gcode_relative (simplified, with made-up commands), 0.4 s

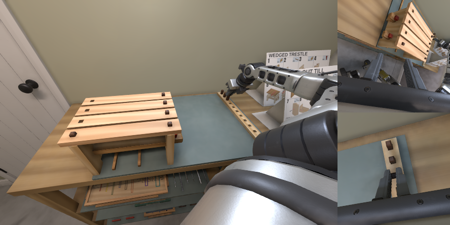R 344 -738 72, 42 -28 -86, -55 -84 0, 11. L 437 162 326, 13 -68 -72, -33 -72 62, 44. Base. Camera 104 -56 461, 57 -51 -64, -66 -75 0

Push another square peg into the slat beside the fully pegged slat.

T1 G91 G1 X10.8 Y48.5 Z62.6 A0.0 B0.0 C0.0 S0.0
